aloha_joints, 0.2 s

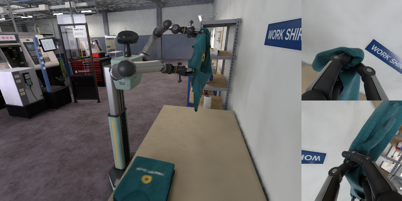R joints 114 55 -108 129 -15 -34 -6, 621 -56 571, 82 55 -18, -56 69 -46, 0, tips 0 9 140, 23 -14 139, 0 20 152, -23 -13 139. L joints 153 27 -112 97 -68 -21 -80, 675 157 844, 98 11 -17, 18 -87 45, 0, tips 0 -7 140, 23 14 139, 0 -18 152, -23 13 140. Torso joints 873. Base. Camera 686 -1312 822, -29 88 -36, 95 30 -3
[2.673, 0.472, -1.962, 1.701, -1.188, -0.367, -1.403, 0.00, 0.000, -0.007, 0.140, 0.023, 0.014, 0.139, 0.000, -0.018, 0.152, -0.023, 0.013, 0.140, 1.983, 0.966, -1.877, 2.249, -0.254, -0.597, -0.107, 0.00, 0.000, 0.009, 0.140, 0.023, -0.014, 0.139, 0.000, 0.020, 0.152, -0.023, -0.013, 0.139, 0.873, 0.000, 0.000, 0.000]

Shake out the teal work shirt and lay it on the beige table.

[2.672, 0.345, -1.988, 1.589, -1.237, -0.359, -1.472, 0.00, 0.000, -0.025, 0.126, 0.023, 0.015, 0.138, 0.000, 0.018, 0.136, -0.023, 0.014, 0.138, 1.902, 0.931, -1.868, 2.214, -0.148, -0.594, -0.083, 0.00, 0.000, 0.025, 0.126, 0.023, -0.013, 0.139, 0.000, -0.017, 0.136, -0.023, -0.014, 0.139, 0.873, 0.000, 0.000, 0.000]
